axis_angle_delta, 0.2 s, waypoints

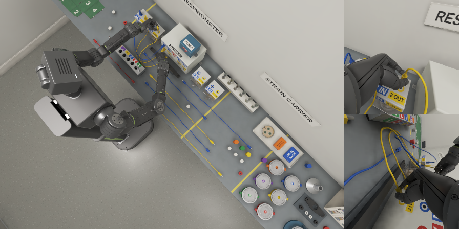R 588 47 54, 61 1 -79, -5 100 -2, 2, tips 13 29 104, 13 51 105, 6 37 53, -9 36 48, -19 35 43. L 669 209 162, 52 -59 -61, -76 -65 -2, 4, tips 13 -27 104, 13 -50 105, 6 -37 55, -9 -35 49, -18 -34 44. Base. Camera 228 -447 1428, 9 10 -99, 75 -66 0

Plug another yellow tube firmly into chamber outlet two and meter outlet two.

right position: 0.3 0.0 -0.1; rotation: -0.17 -0.48 0.86 0.3; gripper: 0.0; thumb: 0.1 0.7 -0.1; index: 0.0 -0.6 -0.1; middle: 0.0 0.0 0.0; ring: 0.0 0.1 0.0; little: 0.0 -0.1 0.1
left position: -0.1 0.0 -0.7; rotation: -0.27 0.55 0.79 0.1; gripper: 0.0; thumb: 0.1 -0.5 -0.1; index: 0.1 0.4 -0.1; middle: 0.0 0.0 0.0; ring: 0.0 0.0 -0.1; little: 0.1 0.0 0.0
base: 0.0 0.0 0.0
